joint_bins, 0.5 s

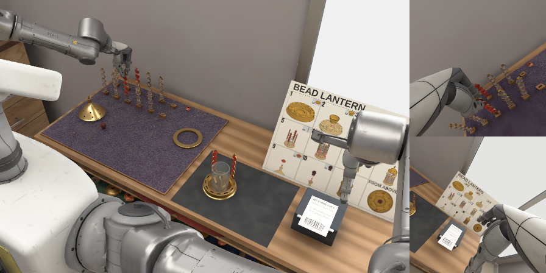R joints 62 121 -61 109 -71 51 -172, 474 -499 322, -1 0 -100, 100 0 -1, 104, tips 9 -10 133, 25 112 135, 6 113 135, -11 113 131. L joints 93 70 -111 97 64 -35 65, 752 359 144, 0 0 -100, -100 1 0, 0, tips 17 -43 134, 18 -59 135, 7 -49 68, -11 -47 60. Torso joints 679. Base. Camera -176 -509 939, 65 37 -67, 50 -86 2

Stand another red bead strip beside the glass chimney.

128 128 128 128 128 129 128 255 128 128 128 128 128 128 128 128 128 128 128 128 144 137 151 142 150 91 120 0 128 128 128 128 128 128 128 128 128 128 128 128 127 128 128 128
